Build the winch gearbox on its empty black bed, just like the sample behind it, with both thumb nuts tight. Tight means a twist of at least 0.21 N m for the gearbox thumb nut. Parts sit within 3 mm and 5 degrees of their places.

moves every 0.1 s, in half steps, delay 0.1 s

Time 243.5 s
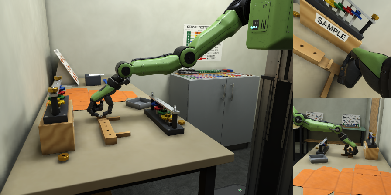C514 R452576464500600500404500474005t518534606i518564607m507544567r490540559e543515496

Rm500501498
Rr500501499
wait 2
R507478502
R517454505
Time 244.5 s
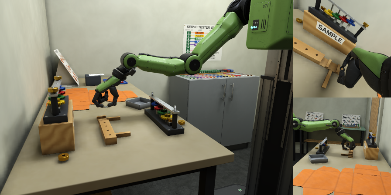C514 R459566467500600500403500475005t517534606i518564607m507545564r490542557e551525499

R592458532499504498500
R594462533
R594468533501504497500
R595470535
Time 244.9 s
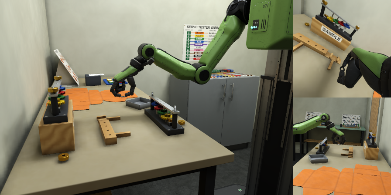C514 R478556474499600500403499477005t517534606i518564607m507545564r490542557e564536506

R595476535501504497500
R594484533
R581496527499502498500
R560508521499502498500
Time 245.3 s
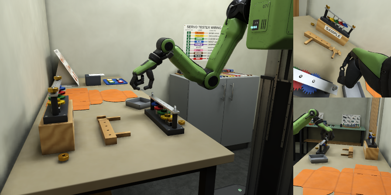C514 R498551481499600500402499479005t517534606i518564607m507545564r490542557e577543512

R536512513
hold
hold
hold
